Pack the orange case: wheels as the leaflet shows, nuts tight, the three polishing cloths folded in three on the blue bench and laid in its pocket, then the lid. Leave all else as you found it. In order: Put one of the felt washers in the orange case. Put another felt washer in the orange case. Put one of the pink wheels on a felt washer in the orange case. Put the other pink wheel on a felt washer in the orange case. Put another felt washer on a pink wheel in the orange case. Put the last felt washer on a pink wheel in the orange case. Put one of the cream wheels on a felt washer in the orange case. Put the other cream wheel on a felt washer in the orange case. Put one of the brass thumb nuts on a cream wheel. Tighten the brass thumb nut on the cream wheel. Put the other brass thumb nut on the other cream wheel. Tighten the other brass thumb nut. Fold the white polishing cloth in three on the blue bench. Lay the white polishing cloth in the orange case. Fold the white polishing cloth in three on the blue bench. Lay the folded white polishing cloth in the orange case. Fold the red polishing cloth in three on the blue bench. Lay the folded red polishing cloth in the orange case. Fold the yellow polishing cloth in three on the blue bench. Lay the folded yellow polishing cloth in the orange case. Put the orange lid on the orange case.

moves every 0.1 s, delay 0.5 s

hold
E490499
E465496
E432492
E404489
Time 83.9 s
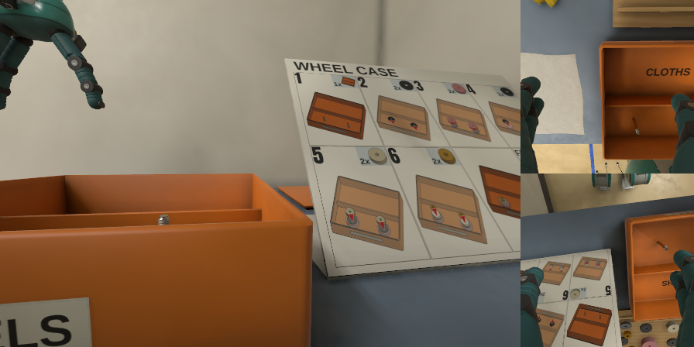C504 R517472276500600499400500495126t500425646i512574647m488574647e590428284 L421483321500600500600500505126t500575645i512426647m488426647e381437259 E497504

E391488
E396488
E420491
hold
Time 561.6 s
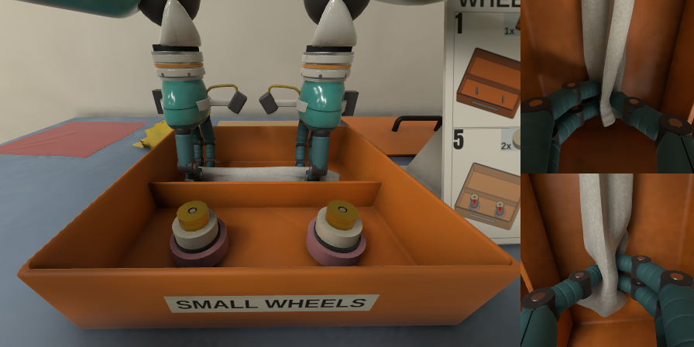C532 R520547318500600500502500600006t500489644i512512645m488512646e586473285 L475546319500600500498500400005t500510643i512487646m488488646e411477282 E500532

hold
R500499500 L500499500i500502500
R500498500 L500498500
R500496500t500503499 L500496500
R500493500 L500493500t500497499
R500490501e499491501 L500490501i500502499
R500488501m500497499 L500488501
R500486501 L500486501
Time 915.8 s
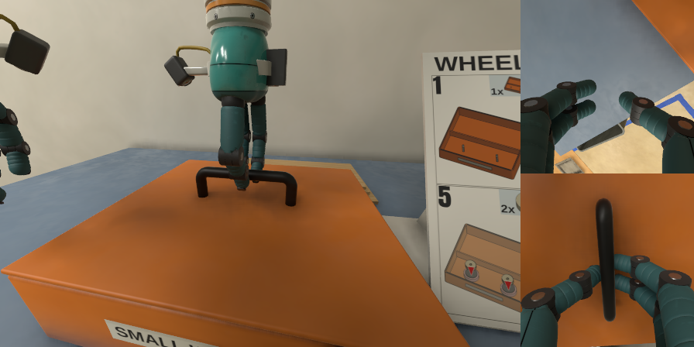C522 R496525302500600502518498598006t500488644i512511645m488511645e569452315 L434520291480593532547538420022t500521645i512481647m488481646e412421222 E470522

R500503500
hold
R500499500
hold
Rt500519487i500485493m500485493 L500499500
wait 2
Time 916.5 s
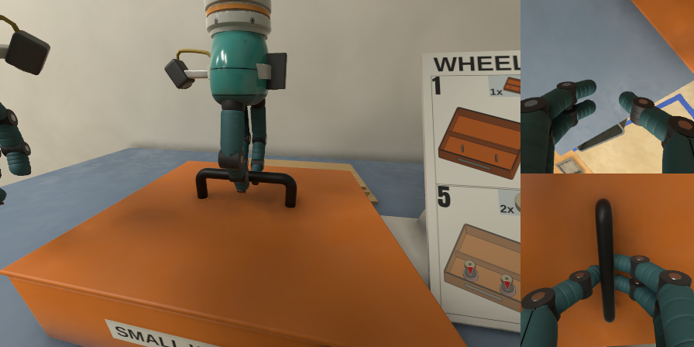C522 R496526303500600502518498598004t500489644i512510645m488510645e568452315 L434520291480593532547538420022t500521645i512481647m488481646e412422222 E470522

Rt500520487
Ri500485492m500485492
R500498498500500499500t500492504i500506504m500506504
R500498497t500503499i500497500m500497500
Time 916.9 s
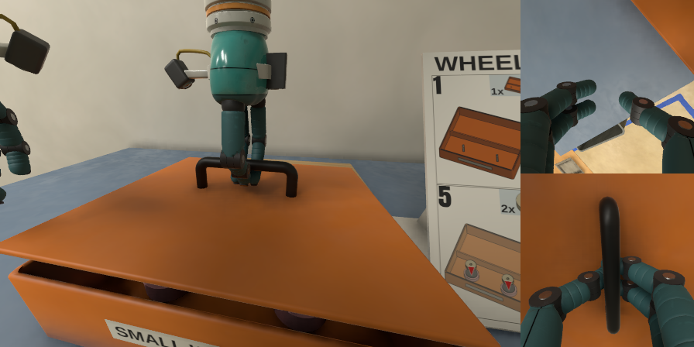C522 R496525302500600502518498598000t500498640i512502642m488502642e569452315 L434520291480593532547538420022t500521645i512481647m488481646e412421222 E470522

R499499498t500494503i500505503m500505503
Rt500508496i500494497m500495497
R500500500t500519488i500486492m500486492
R500501500t500525483i500479488m500480488
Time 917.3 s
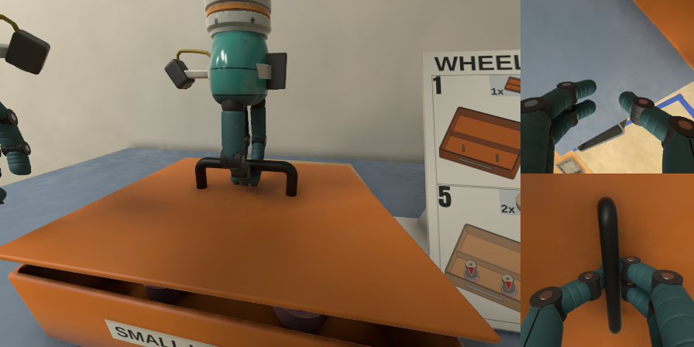C522 R496525302500600502518498598000t500498641i512502642m488502643e569452315 L434520291480593532547538420022t500521645i512481647m488481646e412421222 E470522

R500501500t500523485i500481489
R500501500
R500501500m500482490
R500501500i500482490
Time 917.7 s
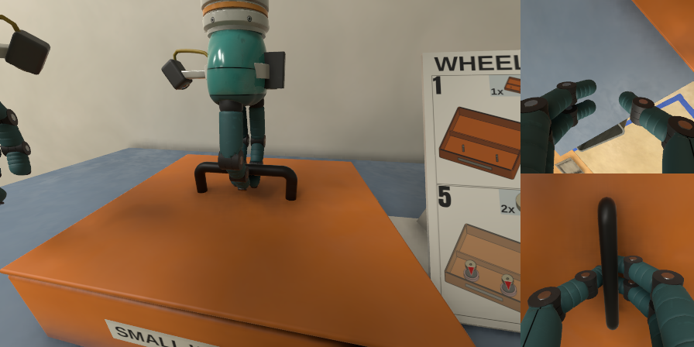C522 R496525302501600502518498598000t500495643i512505645m488504645e568452315 L434520291480593532547538420022t500521645i512481647m488481646e412422222 E470522

R500501500
R500501500
R500501500m500482490
R500501500
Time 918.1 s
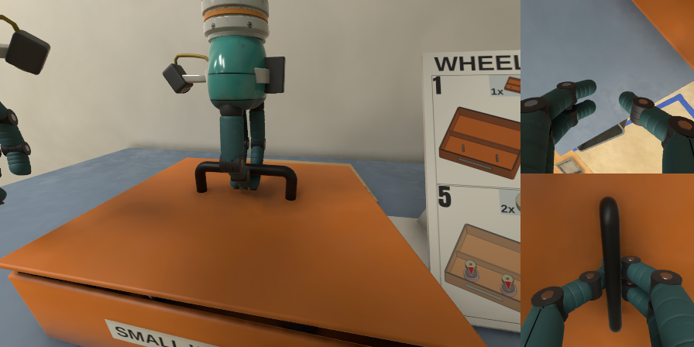C522 R496526302501600502518498598000t500499641i512503644m488503643e568453315 L434520291480593532547538420022t500521645i512481647m488481646e412422222 E470522

R500501500
R500501500
R500502500t500520486
R500502500
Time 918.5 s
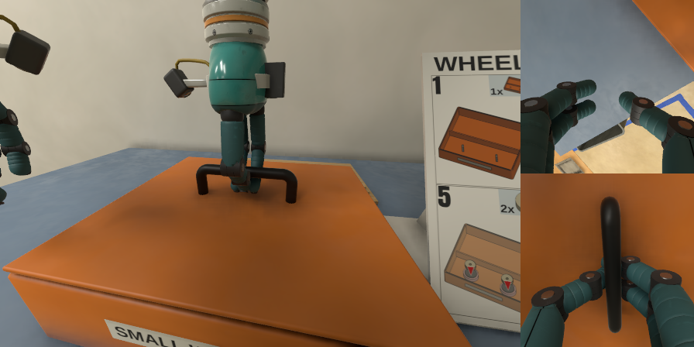C522 R496527302501600502518498598000t500499641i512502644m488502643e568453315 L434520291480593532547538420022t500521645i512481647m488481646e412422222 E470522

R500502500
R500504500
R500504500i500483490
hold
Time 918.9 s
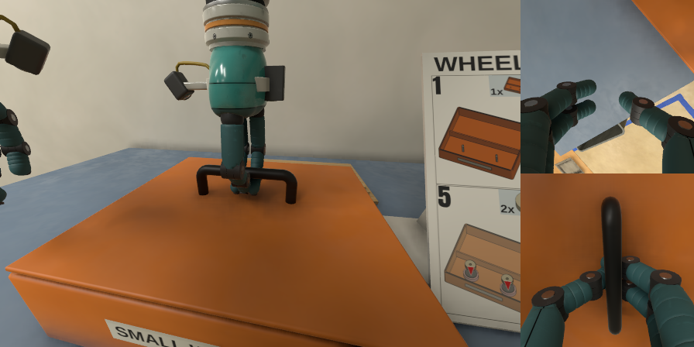C522 R496528302501600502518498598000t500500641i512502643m488502643e567454316 L434520291480593532547538420022t500521645i512481647m488481646e412422222 E470522

Rm500483490
hold
R500500500 L500500500
R500501500t500517489i500485492m500485492
